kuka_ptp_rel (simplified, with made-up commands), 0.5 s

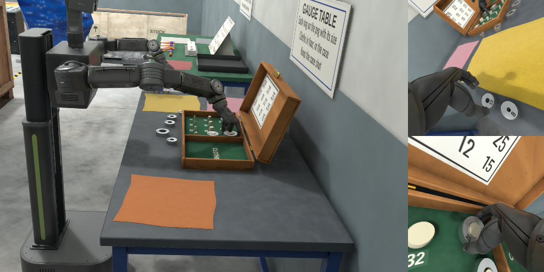R joints 99 9 -124 51 -101 65 -92, 708 -144 25, 0 0 -100, 79 -62 0, 51, tips 13 9 105, 20 73 105, 5 73 105, -8 35 47, -18 35 43. L joints 110 100 -108 103 108 -61 -36, 417 464 65, 0 0 -100, -82 57 0, 50, tips 13 -8 105, 20 -71 105, 5 -70 105, -8 -34 56, -18 -33 50. Torso joints 649. Base. Camera 471 -1783 703, 7 92 -39, 100 -5 7

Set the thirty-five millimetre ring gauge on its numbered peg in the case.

R: PTP_REL {A1 -0.26, A2 -0.26, A3 0.08, A4 -0.74, A5 0.11, A6 -0.09, A7 -0.42}
R: GRIP(62.5)
R: SET_thumb({thumb_x -2.0, thumb_y -31.3, thumb_z 5.0})
R: SET_index({index_x 1.0, index_y 17.6, index_z 0.9})
R: SET_middle({middle_x 0.1, middle_y 19.2, middle_z 2.4})
R: SET_ring({ring_x 0.1, ring_y 0.9, ring_z -0.5})
L: PTP_REL {A1 -0.01, A2 -0.08, A3 -0.01, A4 -0.04, A5 0.00, A6 0.01, A7 0.03}
L: GRIP(50.4)
